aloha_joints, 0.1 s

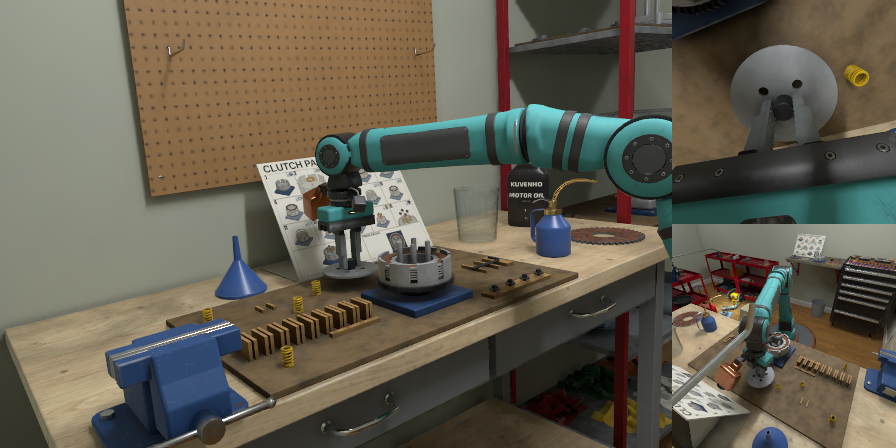R joints -15 22 71 0 87 25, 854 212 63, 0 0 -100, 17 98 0, 21. Camera 3 968 361, 75 -64 -19, -66 -75 -8
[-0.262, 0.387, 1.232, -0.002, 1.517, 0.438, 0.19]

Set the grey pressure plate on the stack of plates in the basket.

[-0.268, 0.348, 1.183, -0.003, 1.606, 0.435, 0.00]
